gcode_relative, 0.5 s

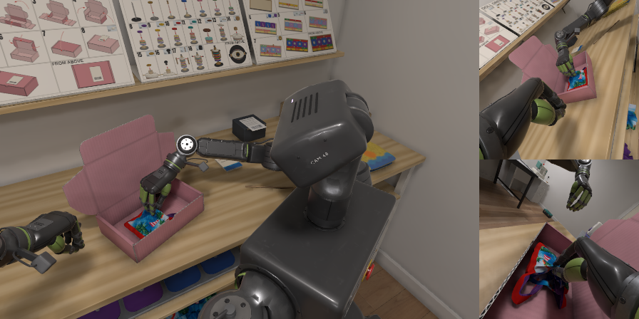R 524 3 807, 1 34 -94, 2 94 34, 0, tips 14 40 125, 19 53 126, 3 48 126, -12 46 122, -28 49 110. L 484 243 903, 11 -26 -96, -37 88 -29, 0, tips 14 -40 123, 21 -49 125, 4 -51 125, -13 -51 121, -27 -53 109. Base. Camera -79 387 1466, 49 -66 -57, -80 -61 2

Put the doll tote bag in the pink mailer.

T1 G91 G1 X1.3 Y-5.8 Z-7.9 A2.1 B-0.1 C-0.8 S0.0
